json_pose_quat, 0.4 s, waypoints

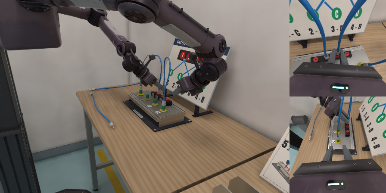R 542 -267 182, -6 77 -64, 100 8 0, 32. L 589 -66 131, 73 -20 -65, -26 -96 0, 13. Base. Camera 55 -902 478, 43 82 -37, 89 -46 0
{"right": {"position": [0.542, -0.267, 0.182], "rotation": [0.311, -0.613, -0.667, -0.288], "gripper": 0.032}, "left": {"position": [0.589, -0.066, 0.131], "rotation": [0.057, 0.900, -0.120, 0.416], "gripper": 0.013}, "base": [0.000, 0.000, 0.000]}

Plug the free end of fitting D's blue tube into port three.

{"right": {"rotation": [0.308, -0.613, -0.668, -0.289]}, "left": {"position": [0.588, -0.068, 0.121], "rotation": [0.054, 0.903, -0.125, 0.407], "gripper": 0.000}}
